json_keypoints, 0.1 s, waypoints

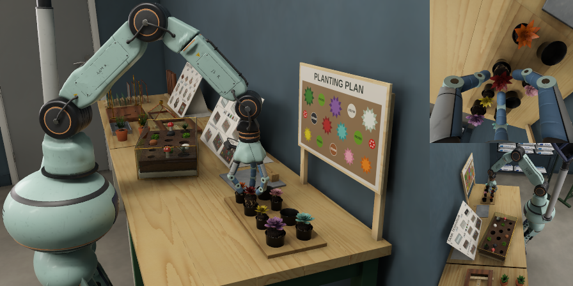R 483 -213 98, 0 0 -100, 100 -6 0, 46, tips 0 -30 146, 27 15 146, -27 15 146. Base. Camera 60 -1293 626, 27 91 -32, 95 -30 -4
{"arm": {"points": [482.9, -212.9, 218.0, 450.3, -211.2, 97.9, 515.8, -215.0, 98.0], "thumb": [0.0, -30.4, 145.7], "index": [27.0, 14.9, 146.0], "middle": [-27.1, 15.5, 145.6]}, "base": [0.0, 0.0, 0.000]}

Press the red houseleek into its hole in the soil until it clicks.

{"arm": {"points": [475.4, -173.2, 278.1, 449.6, -171.8, 158.1, 501.3, -174.8, 158.1], "thumb": [0.0, -17.4, 141.1], "index": [9.4, 6.0, 138.3], "middle": [-10.5, 5.8, 138.2]}, "base": [-0.2, 0.0, 0.000]}
